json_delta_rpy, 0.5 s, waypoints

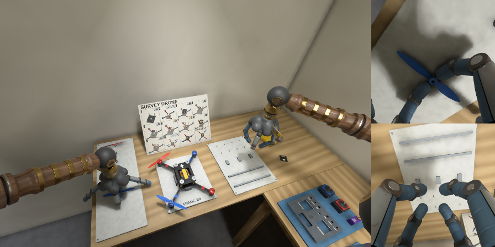R 551 -399 190, 0 0 -100, 80 61 0, 38, tips 0 -29 179, 29 0 179, 0 29 179, -29 1 179. L 593 296 0, 0 0 -100, 100 -2 0, 23, tips 0 21 162, 146 0 158, 0 -21 162, -146 0 157. Base. Camera 116 170 852, 68 -28 -68, -33 -94 6

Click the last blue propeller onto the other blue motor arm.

{"right": {"position": {"x": 0.3, "y": 0.1, "z": -0.1}, "thumb": {"thumb_x": 0.0, "thumb_y": -0.6, "thumb_z": 0.1}, "index": {"index_x": 0.6, "index_y": -0.2, "index_z": 0.1}, "middle": {"middle_x": -0.4, "middle_y": 0.7, "middle_z": -0.4}, "ring": {"ring_x": -0.1, "ring_y": -0.1, "ring_z": 0.0}}, "left": {"position": {"x": -0.8, "y": -0.1, "z": -2.5}, "rotation": {"roll": 0.0, "pitch": 0.2, "yaw": 0.0}, "grip": 0.07, "thumb": {"thumb_x": 0.0, "thumb_y": -5.2, "thumb_z": 0.9}, "index": {"index_x": -0.6, "index_y": 0.0, "index_z": 0.6}, "middle": {"middle_x": 0.0, "middle_y": 4.0, "middle_z": 0.9}, "ring": {"ring_x": 0.3, "ring_y": 0.0, "ring_z": 0.2}}}
